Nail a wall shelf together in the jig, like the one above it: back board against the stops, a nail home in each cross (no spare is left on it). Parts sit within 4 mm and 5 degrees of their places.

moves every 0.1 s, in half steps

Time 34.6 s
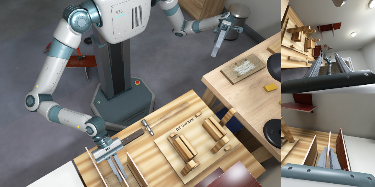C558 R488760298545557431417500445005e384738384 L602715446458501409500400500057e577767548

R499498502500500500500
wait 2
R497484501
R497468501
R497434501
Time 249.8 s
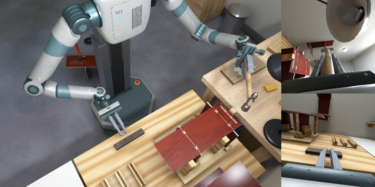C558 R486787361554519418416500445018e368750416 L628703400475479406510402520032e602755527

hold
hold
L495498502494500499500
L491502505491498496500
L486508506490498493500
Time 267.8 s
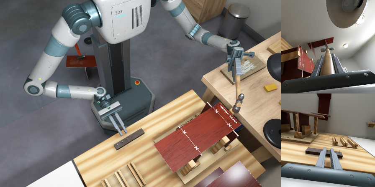C558 R486787361554519418416500445018e368750416 L620712403475475406497404526032e595760533

L510494498496500503500
L514494498
L518520495504500502500
L528650483544500492500
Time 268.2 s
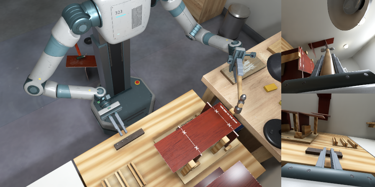C558 R486787361554519418416500445018e368750416 L622713402475476406497403525032e596760532

L535750479575500483500
L514610494530500492500
L490400515465500508500
L489464504491498505500
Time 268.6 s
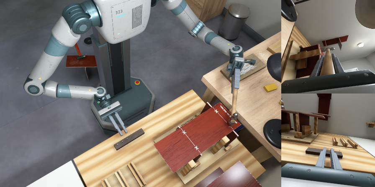C558 R486787361554519418416500445018e368750416 L625732400475494403494400508032e599757535

L509596495534500490500
L503560499515502496500
L490390515463500509500
L494462504491498505500
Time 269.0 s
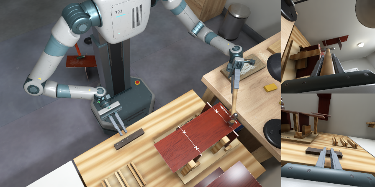C558 R486787361554519418416500445018e368750416 L625736400474497404493400505032e599757536

L511596496534500490500
L502558501514502498500
L489390514462500510500
L493462505491498505500
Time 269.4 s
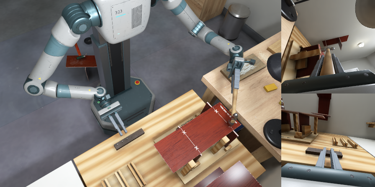C558 R486787361554519418416500445018e368750416 L625732400475495403494400506032e600756536

L511596496531500491500e541460520
L502558501515502496500e517482515
L489390514463500509500e475526479
L493462505493498505500e500500504
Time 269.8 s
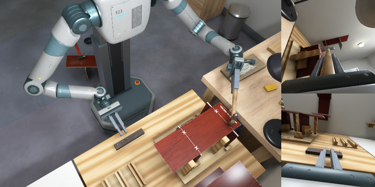C558 R486787361554519418416500445018e368750416 L625732400475495403494400507032e601755537

L512596497533500491500e534468512
L504558502514502498500e506494505
L490388515462500510500e464536469
L493460505492498503500e496502503
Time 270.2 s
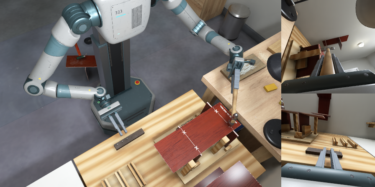C558 R486787361554519418416500445018e368750416 L625733400474495403494400506032e601755537

L512594497532500489500e532468513
L502558501515502496500e506494505
L486364515455500511500e458542462
L474306521445498518500e457544466
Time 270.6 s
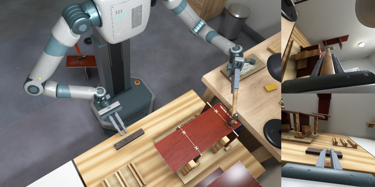C558 R486787361554519418416500445018e368750416 L625732400475496403494400506032e601755537

L483336521453500511500e466532464
Le475524477
hold
hold
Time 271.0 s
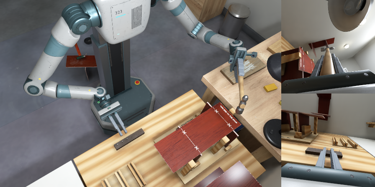C558 R486787361554519418416500445018e368750416 L623712402475477406498403524032e598758534

hold
L496494503493500501500
hold
L494496504
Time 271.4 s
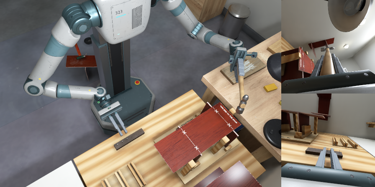C558 R486787361554519418416500445018e368750416 L623712402475476406498403525032e598758534

L492496503493498501500
L488498506
L492524503501500498500
L511652486541502489500
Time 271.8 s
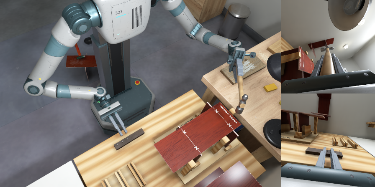C558 R486787361554519418416500445018e368750416 L622713403476475406498403526032e596759534

L531752477573502482500
L515610492529500494500
L488402516465498508500
L488462506491496505500
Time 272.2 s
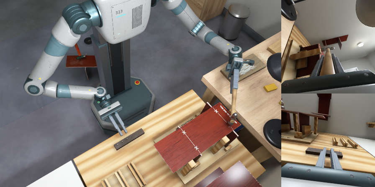C558 R486787361554519418416500445018e368750416 L624733400475494403494400507032e599756537

L515592496531500491500
L505560498514502498500
L489392514463500509500
L491460505491498505500
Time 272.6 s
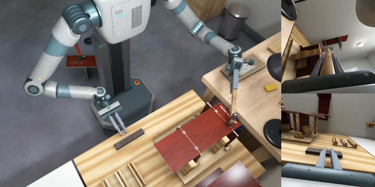C558 R486787361554519418416500445018e368750416 L624733400475495403494400507032e599756537

L514594498531500491500
L504558500512502497500
L486388515461500508500
L489452504488498506500
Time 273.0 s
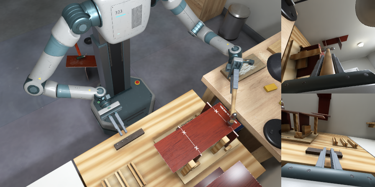C558 R486787361554519418416500445018e368750416 L624733400475495403493400507032e599756537

L515594496531500491500e543458516
L507574499519502498500e522478515
L488392516463500509500e474526481
L489440508484498506500e488510501
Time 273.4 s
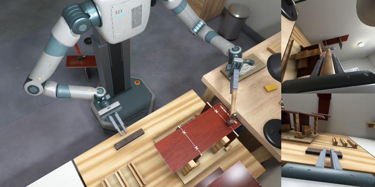C558 R486787361554519418416500445018e368750416 L625737400474497404492400505032e601755538

L515586496529500490500e533468509
L510588498524502496500e513486506
L489402514466500510500e466536475
L484426510480498508500e483516498
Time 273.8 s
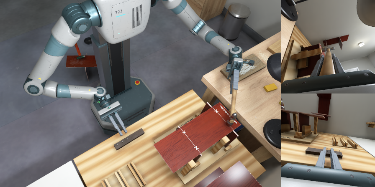C558 R486787361554519418416500445018e368750416 L624735400475496403494400506032e601755538

L512574497527500491500e535468510
L512598499525502494500e516484508
L491416514470500508500e467532475
L483416512476498508500e475524492
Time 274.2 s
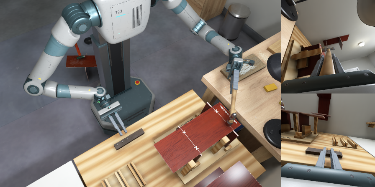C558 R486787361554519418416500445018e368750416 L624736400474496403494400506033e601755538

L511562496526500492500e532468511
L514608498529502494500e522478510
L493434510474500508500e473528478
L483406512471498510500e468530489
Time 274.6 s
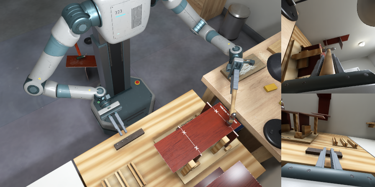C558 R486787361554519418416500445018e368750416 L625736400474496404494400506033e601755538

L508546497521498493500e528472511
L516616499533500491500e525474512
L497466510485500504500e482520487
L472320522441500516500e445556462
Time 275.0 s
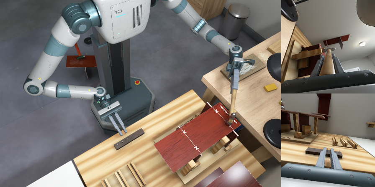C558 R486787361554519418416500445018e368750416 L625737400474497403493400505032e601754538

L471304524446498512500e464536469
L481386522e467530471
Le478520481
Le489510486
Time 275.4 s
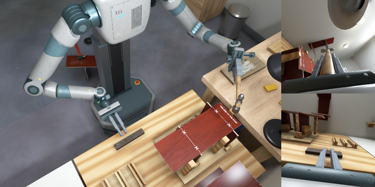C558 R486787361554519418416500445018e368750416 L621713403476475406497403526032e598758536

Le489510486
L499494502e491510487
Le491510487
Le491510487
Le491508487
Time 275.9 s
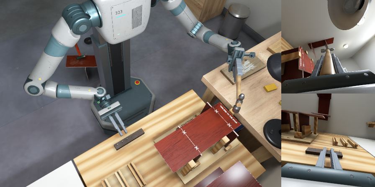C558 R486787361554519418416500445018e368750416 L621713403476475406497404526032e598758536

R500500500 Le491508487
R503504493497500501500 Le492508489
R510510485496500503500 Le492508489
R517514475496500505500 Le492508489
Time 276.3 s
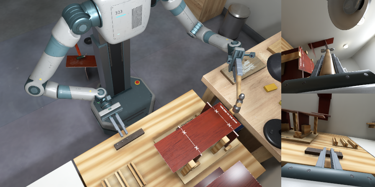C558 R487788359554519418416499445018e369751416 L621713403476475406497404526032e598758536

R519516469 Le493508488
R518510471 Le491508487
R513504477 Le491510487
Le491508487
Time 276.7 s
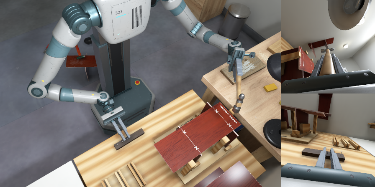C558 R490790355554518418416497445018e373753414 L622713403476475406497404526032e598758536

R502500496 Le493510488
Le492508489
R499498502500500500497 Le493508488
Le493508488
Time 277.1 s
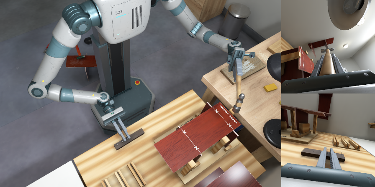C558 R490790354554519418416497445015e373753413 L621713403476475406497404526032e598758536

R499498502500500500497 Le493508488
Le493508488
R497498501498500499497 Le491508487
Le491508487
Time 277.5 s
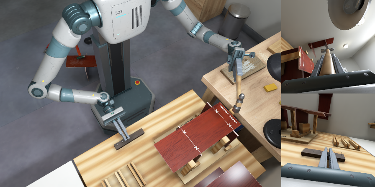C558 R490790354554518418416497445008e373753413 L621713403476475406497404526032e598758536

R497500501500500500497 Le491508487
Le493508488
Le493508488
Le493508488
Le493508488
Le493508488
Le493508488
Le491508487
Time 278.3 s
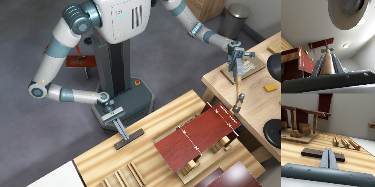C558 R490790354554518418416497445003e373753413 L622713403476475406497404526032e598758536

Le491508487
Le491510487
R499498502 Le492508489
R499488502 L497490507495502502500e496506494
R499476502 L497484516496504505500e500500500
R499456502 L495474533498510508500e508490515
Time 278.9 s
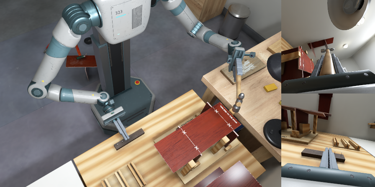C558 R490789354553519418416497445003e373753413 L621713404475475407498404526032e598758536

R499440502 L494462550501514512500e516480527
R508418506 L493454561502518514500e521474535
R522402510 L494454564503518517500e518474535
R550402520 L495462553502516514500e514480527
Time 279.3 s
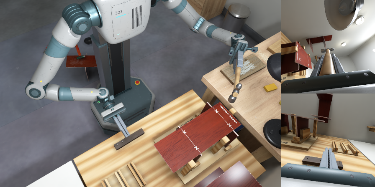C558 R492777355553519418416497445003e372750410 L621707413467476408507403523032e602752543

R580414527 L496470540499510511500e507488517
R603428536 L496480522497506505500e500498504
R612432540499500497500 Le497504496
R613434541 Le495506491
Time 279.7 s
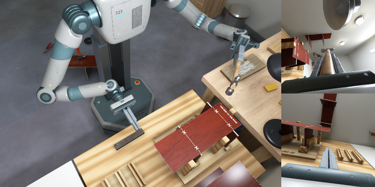C558 R504765359553519417416497445003e387759408 L620704418464477410512403520032e604750547

R612436543501500498500 Le494510490
R611434542501500498500 Le492510489
R612436543 Le492510489
R612436540501498498500 Le492510489
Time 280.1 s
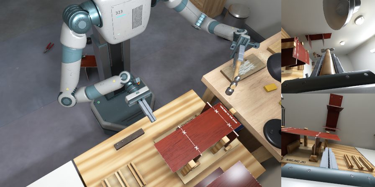C558 R526753367553519417416498446003e411768409 L621704418464477410512403520032e604750547

R612436540 Le494510490
R612436540 Le494510488
R614440539501500498500 Le494510488
R618446537 Le494510488
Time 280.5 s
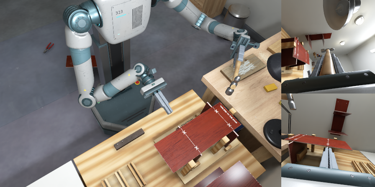C558 R546743373554519418416499445003e438772410 L621704418464477410512403520032e604750547

R622456532 Le494510490
R627470528501498498500 Le494508490
R627482521 Le494508490
R630494516 Le493510488
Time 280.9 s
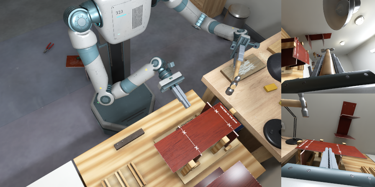C558 R567737378554519418416499445003e461769414 L621704418464477410512403520032e604749547

R630504511 Le493510488
R624510506 Le493510488
R611514500 Le494510488
R582516491 Le494510488
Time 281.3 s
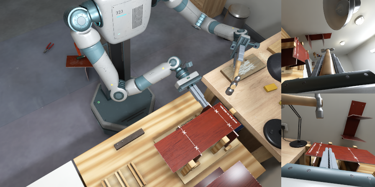C558 R589738379554518418416499445003e478763417 L621704418464477410512403520032e604749547

R548516483 Le494510488
R519512483 Le494510488
Le493510488
Le493510488
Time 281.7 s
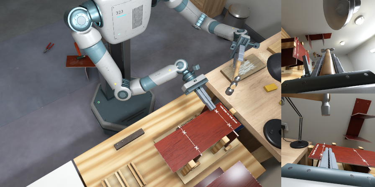C558 R596741376554518418416500445003e482761417 L620704418464477410512403520032e604750547

Le493510488
Le494510488
Le494510488
L497494501496500503500e494510488
Le494510488
R496496500 Le494510488
R496496500500502500500 Le493510488
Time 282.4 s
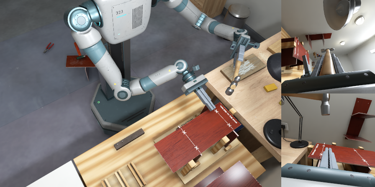C558 R596741376554519418417500445003e482762417 L621704418464477410512403520032e604750547

Le493510488
Le493510488
Le494510490
Le494510490
Le494510490
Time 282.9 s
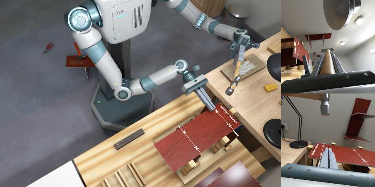C558 R595741376553519418416500445003e482761417 L621704418464477410512403520032e604750547

Le494510488
Le493510488
R499498502 Le493510488
R505500503 Le493510488
R516502503 Le494510490
R531502506 Le494510490
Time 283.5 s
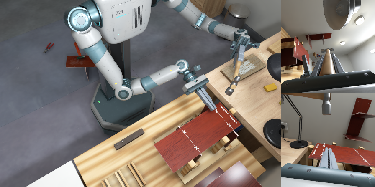C558 R597741376553519418416500446003e483761417 L621704418464477410512403520032e604750547

R534502508 Le494510490
R531502508 Le494510488
R522504506 Le494510488
R510504503 Le493510488
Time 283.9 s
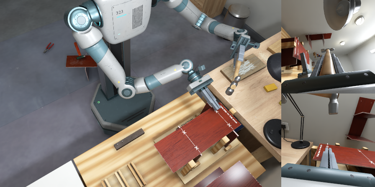C558 R603742377553519417416499446003e488759419 L621704418464477410512403520032e604750547

R502508501 Le493510488
R497512501 Le493510488
R496516500 Le494510488
R497518501 Le494510490
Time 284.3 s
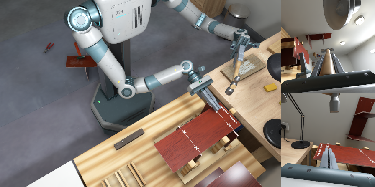C558 R603743377554518417416500446003e487759419 L621703418464477410512403520032e604750547

R496524500 Le494510490
R497526501 Le494510490
Le494510490
R497508501 L496494500e494510490
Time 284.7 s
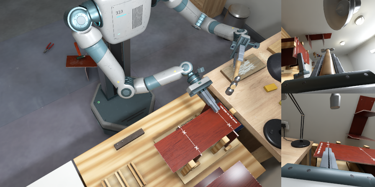C558 R603746377554518417416500446002e487760419 L621704418464477410512403520032e604750547

R497502501502498501497 Le492510489
Le492510489
Le493510488
R497502501502500501506 Le494510488
R497502501502500501490 Le494510488
Le494510488
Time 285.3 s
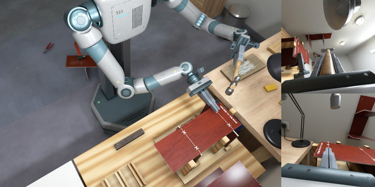C558 R603746377554518418416500445001e486760419 L620704418464477410512403520032e604750547

R497502501502500501506 Le494508488
R497502501502500501490 Le494508488
Le494508490
R497502501502500501506 Le493510488
R497502501502500501490 Le493510488
Le493510488
R497502501502500501506 Le494510488
R497502501502500501490 Le494510488
Le494510488
Le494510488
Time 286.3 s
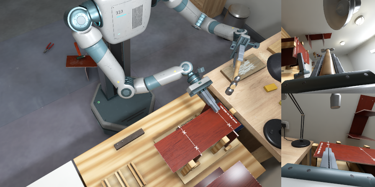C558 R603746377554518418416500445001e487760419 L620704418464477410512403520032e604750547

Le492510489
L496512500498500499500e493508497
L494632490532500484500e508478528
L494760484569500467500e532448549
L495656493541500480500e517470530
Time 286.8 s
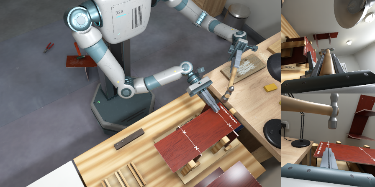C558 R603746377554519418416500445001e487760419 L620721416463495407504400503032e606745551

L497412510472500511500e481532471
L495298515447500528500e474546452
R496502500 L498314514453500520500e487530454
L497424512e482528469
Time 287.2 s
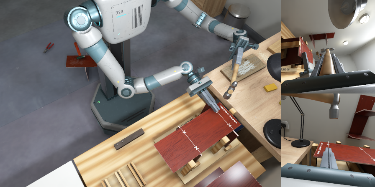C558 R603746377554519418416500445001e487760419 L620706417464479409511402518032e604749548

Le490516484
Le493510488
Le493510488
Le493510488
